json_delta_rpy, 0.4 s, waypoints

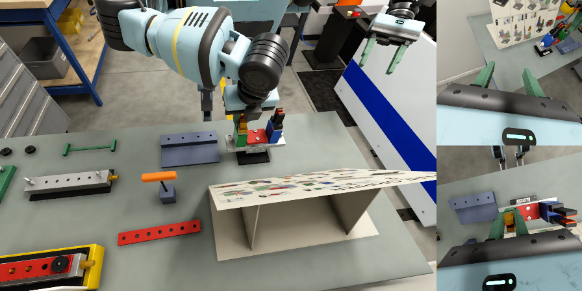R 501 -50 159, -29 -1 -96, -4 100 0, 21. L 409 338 226, 64 -43 -63, -56 -83 -1, 60. Base. Camera 858 -165 566, -56 9 -82, 12 99 2

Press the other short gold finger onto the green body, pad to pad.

{"right": {"position": {"x": 0.3, "y": 0.2, "z": -9.3}, "rotation": {"roll": 0.1, "pitch": 0.0, "yaw": 0.0}, "grip": 0.00}, "left": {"rotation": {"roll": 0.0, "pitch": 0.0, "yaw": -0.1}}, "base": {"forward": 0.0, "left": 0.1, "turn_left": 0.0}}
